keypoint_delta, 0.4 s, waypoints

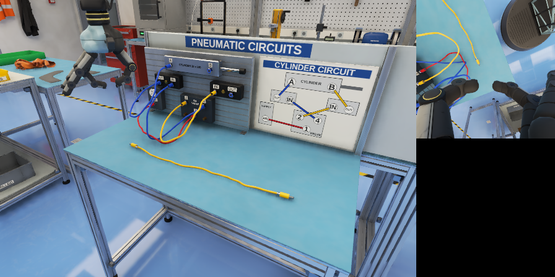R -303 222 756, -1 100 2, -86 0 -50, 26, tips 0 -26 158, 30 125 157, 0 24 160, -30 124 157. Base. Camera 1268, 0 48 88, 100 1 0

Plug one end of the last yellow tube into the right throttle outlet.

R499592497486500506514500488t500499501i500500500m500500500r500500500 B500500500
